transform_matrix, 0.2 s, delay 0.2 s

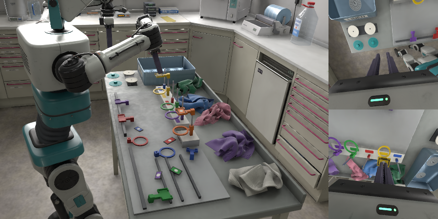R 551 51 187, 29 -9 -95, 31 95 0, 3. L 400 329 255, 0 0 -100, -31 -95 0, 24. Base. Camera -183 -1126 738, 48 73 -49, 85 -53 3
right matrix: -0.906 0.305 0.292 0.551 0.291 0.952 -0.093 0.051 -0.306 0.001 -0.952 0.187; gripper: 0.003
left matrix: 0.951 -0.310 0.002 0.400 -0.310 -0.951 0.002 0.329 0.001 -0.002 -1.000 0.255; gripper: 0.024
base: 0.000 0.000 0.000

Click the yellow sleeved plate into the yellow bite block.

right matrix: -0.876 0.305 0.373 0.553 0.281 0.952 -0.119 0.051 -0.392 0.000 -0.920 0.176; gripper: 0.000
left matrix: 0.951 -0.310 0.002 0.400 -0.310 -0.951 0.002 0.329 0.001 -0.003 -1.000 0.255
